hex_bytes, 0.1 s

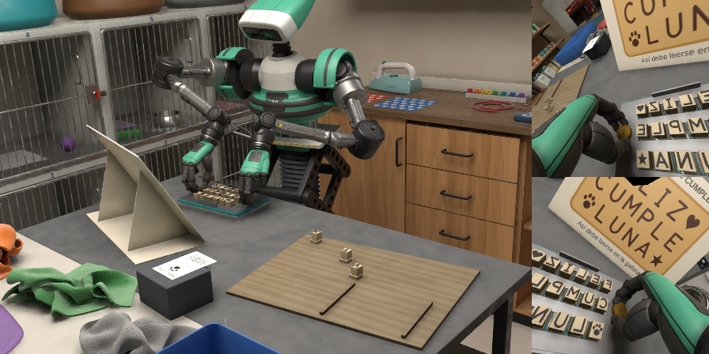R -237 625 1822, 2 100 -8, -77 -4 -63, 17, tips 14 32 123, 24 61 124, 9 67 126, -10 43 56, -22 42 51. L -87 624 1701, -8 100 -2, 26 4 97, 18, tips 14 -31 124, 24 -64 126, 5 -63 124, -10 -43 56, -22 -42 51. Base. Camera 667, -2 32 95, 100 6 0

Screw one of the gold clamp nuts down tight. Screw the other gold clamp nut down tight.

800800800800800800FA58008008008008008008008008008008008008008008007FD7F97FE800800800F90800800800800800800800800800800800800800800800800800800
